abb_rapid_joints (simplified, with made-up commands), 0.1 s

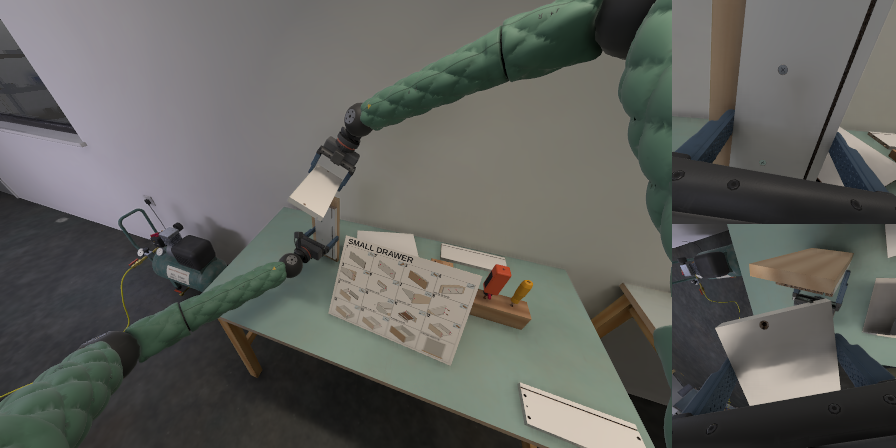R joints 123 19 -135 91 -29 41 48, 852 30 432, 2 48 -88, -24 -85 -47, 100. L joints 39 35 -63 93 -60 -16 -71, 892 41 155, 82 -58 0, -58 -82 0, 100. Torso joints 830. Base. Camera 153 1 801, 78 0 -63, 0 -100 0
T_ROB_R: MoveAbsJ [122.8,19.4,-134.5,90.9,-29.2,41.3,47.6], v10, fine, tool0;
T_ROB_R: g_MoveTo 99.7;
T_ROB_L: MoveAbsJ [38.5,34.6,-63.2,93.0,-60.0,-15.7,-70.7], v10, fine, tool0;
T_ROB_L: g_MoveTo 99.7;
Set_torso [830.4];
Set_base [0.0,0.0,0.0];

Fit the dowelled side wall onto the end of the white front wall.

T_ROB_R: MoveAbsJ [123.2,14.9,-136.4,89.4,-33.7,43.8,58.5], v200, fine, tool0;
T_ROB_R: g_MoveTo 89.7;
T_ROB_L: MoveAbsJ [38.5,34.6,-63.2,93.2,-59.8,-15.9,-70.7], v10, fine, tool0;
T_ROB_L: g_MoveTo 89.7;
